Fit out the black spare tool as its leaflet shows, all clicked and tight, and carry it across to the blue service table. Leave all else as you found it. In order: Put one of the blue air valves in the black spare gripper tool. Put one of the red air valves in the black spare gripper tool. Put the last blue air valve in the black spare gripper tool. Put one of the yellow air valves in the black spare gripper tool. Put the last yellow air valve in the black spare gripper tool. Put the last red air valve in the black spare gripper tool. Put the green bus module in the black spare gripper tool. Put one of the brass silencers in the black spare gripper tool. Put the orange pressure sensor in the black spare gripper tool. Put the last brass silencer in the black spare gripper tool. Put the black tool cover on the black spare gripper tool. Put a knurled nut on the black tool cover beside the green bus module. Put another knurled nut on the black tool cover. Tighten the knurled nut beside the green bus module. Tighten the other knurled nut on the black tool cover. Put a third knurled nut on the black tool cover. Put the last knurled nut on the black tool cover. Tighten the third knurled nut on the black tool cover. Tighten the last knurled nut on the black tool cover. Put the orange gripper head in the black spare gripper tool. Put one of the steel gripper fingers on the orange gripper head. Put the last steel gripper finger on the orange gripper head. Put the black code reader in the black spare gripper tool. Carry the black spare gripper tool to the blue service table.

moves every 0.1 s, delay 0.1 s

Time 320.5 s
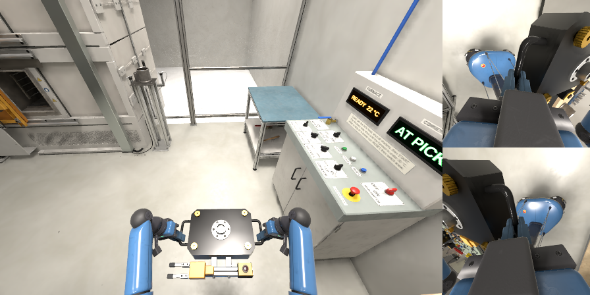C543 R545702320451587501587549501012e556657238 L458702320550586501586450498012e447657239 E500542

B536500500
B534500499
B534500499
B533500499
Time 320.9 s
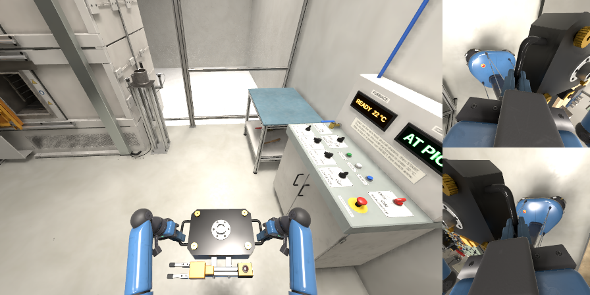C543 R545702320451587501587549501012e556657238 L458702320550586501586450498012e447657239 E500542

B533500500
B532500500
B531499499
B530499499
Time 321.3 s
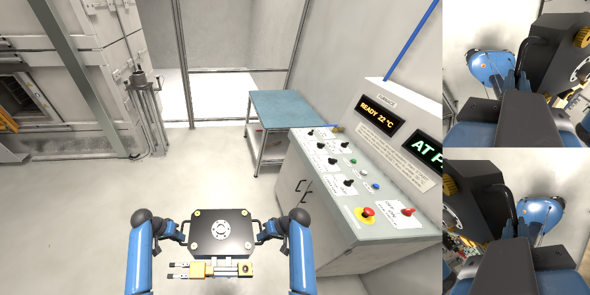C543 R545702320451587501587549501012e556657239 L458702320550586501586450498012e447657239 E500542

B529500500
B528500500
B527500499
B526500499
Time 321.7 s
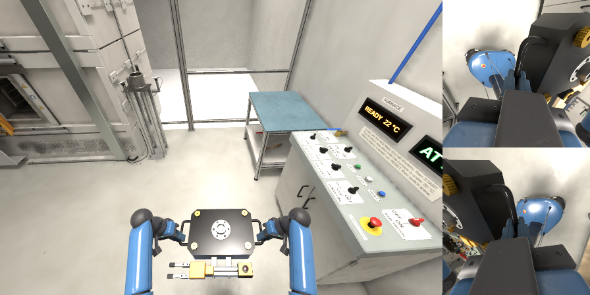C543 R545702320451587501587549501012e556657239 L458702320550586501586450498012e447657239 E500542

B525500499
B524500500
B523500500
B522500500
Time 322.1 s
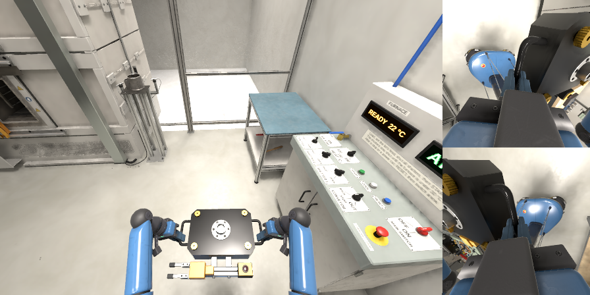C543 R545702320451587501587549501012e556657239 L458702320550586501586450498012e447657240 E500542

B521500499
B520500499
B519500500
B518500500
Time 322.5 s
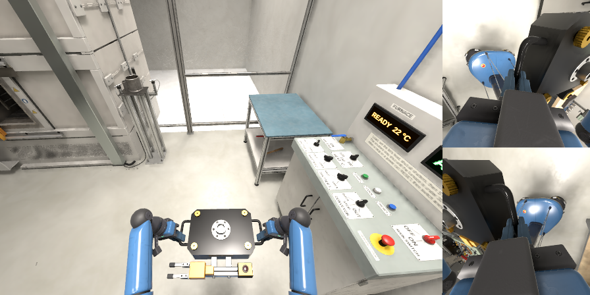C543 R545702320451587501587549501012e556657239 L458702320550586501586450498012e447657240 E500542

B516499500
B515499500
B514500500
B513500499
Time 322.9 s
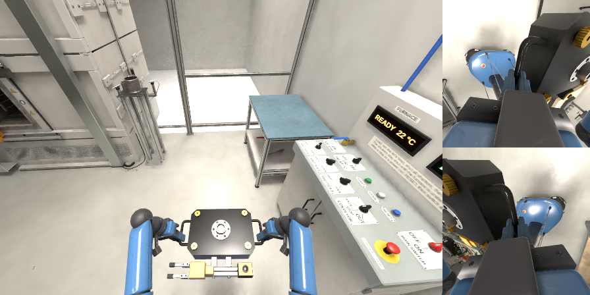C543 R545702320451587501587549501012e556657239 L458702320550586501586450498012e447657240 E500542

B512500499
B511500500
B509500500
B507500500
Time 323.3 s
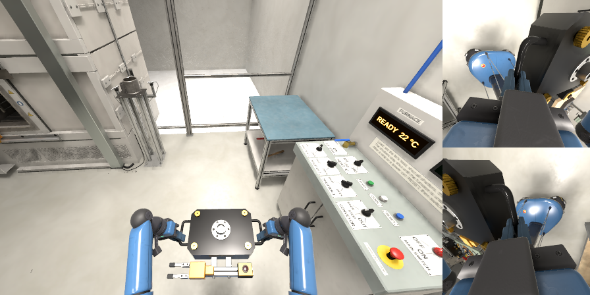C543 R545702320451587501587549501012e556657240 L458702320550586501586450498012e447657241 E500542

B506500500
B506500500
B505500500
hold
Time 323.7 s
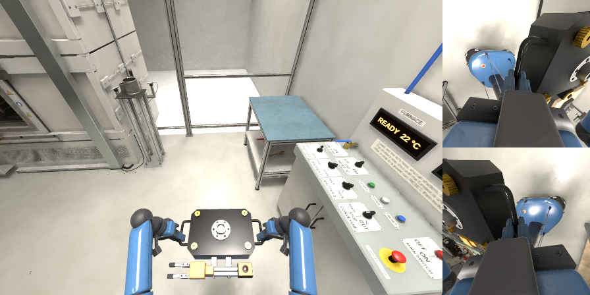C543 R545701320451587501587549501012e556657240 L458702320550586501586450498012e447657241 E500542

B501500500
hold
B501500500
B502500500
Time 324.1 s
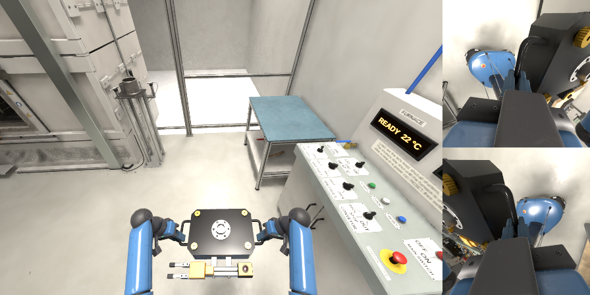C543 R545702320451587501587549501012e556657240 L458702320550586501586450498012e447657241 E500542

B504500500
B505500500
B506500500
B508500500
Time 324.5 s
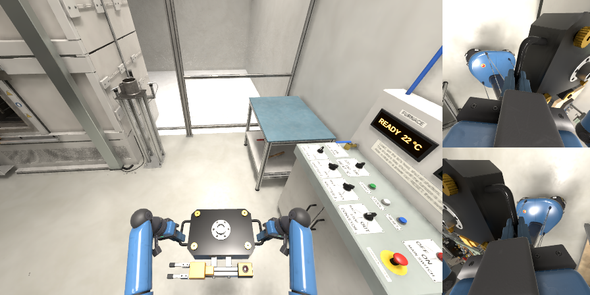C543 R545701320451587501587549501012e556657240 L458702320550586501586450498012e447657241 E500542

B509500500
B510500500
B511500500
B512500500
